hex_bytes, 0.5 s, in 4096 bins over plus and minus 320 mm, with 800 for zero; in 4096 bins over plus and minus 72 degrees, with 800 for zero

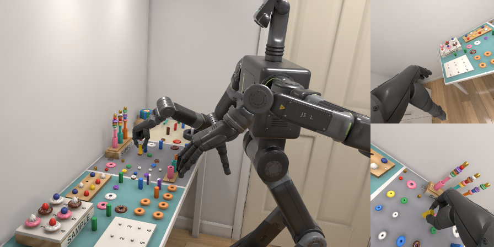R -158 624 1418, 0 100 0, -95 0 32, 3, tips 15 35 124, 15 61 125, 7 44 66, -9 40 58, -21 40 53. L 76 391 763, 0 100 0, 100 0 8, 96, tips 15 12 123, 21 -106 124, 4 -106 125, -13 -107 122, -28 -104 102. Base. Camera 1503, 2 33 94, 100 -7 0

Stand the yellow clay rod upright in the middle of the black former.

5CA74670480080A724FFF8008008008008008008008017F17FB80D7F17FF8037F78037FF7FF800800800000800800800800800800800800800800800800800800800800800800
